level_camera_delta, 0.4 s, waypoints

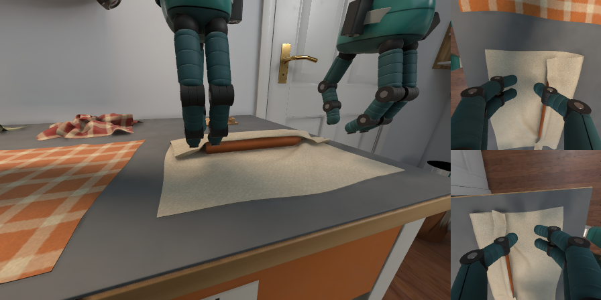R 182 39 243, -2 100 9, 26 9 -96, 24, tips 0 -21 145, 12 20 146, -12 20 146. L -28 39 185, -2 100 9, -26 -9 96, 24, tips 0 20 145, 12 -21 146, -12 -21 146. Base. Head -12 20. Camera 275, 0 34 94, 100 0 0

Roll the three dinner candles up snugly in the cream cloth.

R500523464489500497501t500499500i500501501m500501501 L510523467490500497501t500502501i500500501m500500501 E501500
